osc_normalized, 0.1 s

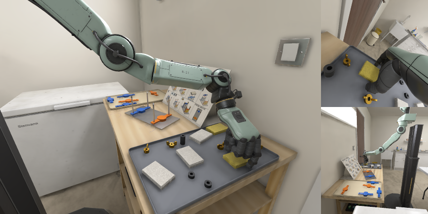R 661 -322 23, 0 0 -100, -7 -100 0, 45, tips 19 12 148, 19 100 150, 8 53 89, -13 48 80. Base. Camera 247 -593 373, 39 84 -37, 90 -42 -2

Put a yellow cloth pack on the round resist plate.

[0.002, -0.001, -0.002, 0.000, 0.000, 0.000, 0.33, 0.000, 0.025, 0.000, 0.000, -0.025, 0.000, 0.000, 0.000, 0.000, 0.000, 0.000, 0.000, 0.000, 0.000, 0.000]
